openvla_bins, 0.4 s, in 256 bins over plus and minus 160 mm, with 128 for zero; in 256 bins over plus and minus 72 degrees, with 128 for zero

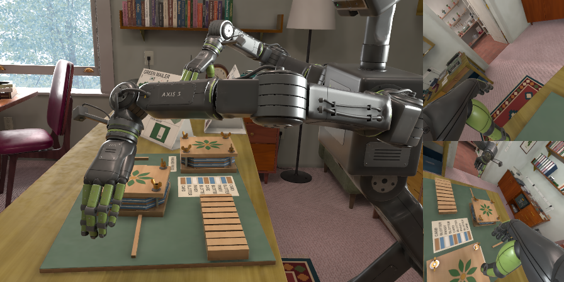R -34 -151 1243, -2 95 31, -69 21 -70, 65, tips 15 7 124, 21 87 125, 4 87 125, -13 87 121, -27 90 109. L -200 137 720, -2 96 28, 21 -27 94, 96, tips 15 12 123, 21 -106 124, 4 -107 125, -13 -107 121, -28 -103 103. Base. Camera 508, 2 -95 -31

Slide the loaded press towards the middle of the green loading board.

83 171 98 114 184 130 136 128 139 128 128 122 128 128 124 128 128 126 128 128 126 128 125 110 194 145 124 129 181 128 112 129 128 142 129 128 142 128 128 144 128 128 142 133 128 128 128
